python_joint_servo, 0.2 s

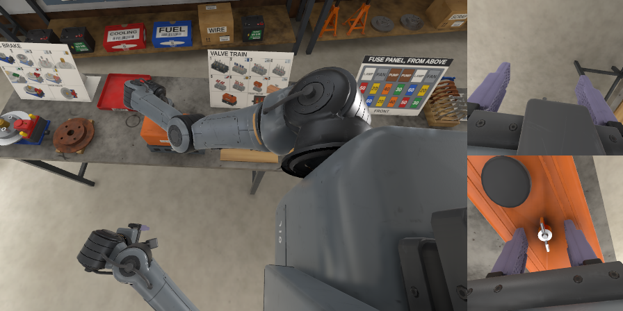R joints 48 5 57 43 73 -52 -103, 498 -519 187, 1 0 -100, 23 97 0, 52. L joints 18 -7 -37 87 21 -106 17, 463 -8 277, 0 0 -100, 0 -100 0, 94. Torso joints 745. Base. Head -85 68. Camera 165 -57 993, 3 -37 -93, -100 -9 0
right.servo_j([0.842, 0.089, 0.992, 0.749, 1.277, -0.911, -1.800])
right.gripper.move(0.052)
left.servo_j([0.322, -0.119, -0.645, 1.511, 0.364, -1.857, 0.297])
left.gripper.move(0.094)
torso.move(0.745)
base.move(0.000, 0.000, 0.000)
head.move(-1.484, 1.186)

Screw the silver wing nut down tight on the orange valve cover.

right.servo_j([0.842, 0.087, 0.993, 0.753, 1.279, -0.910, -1.799])
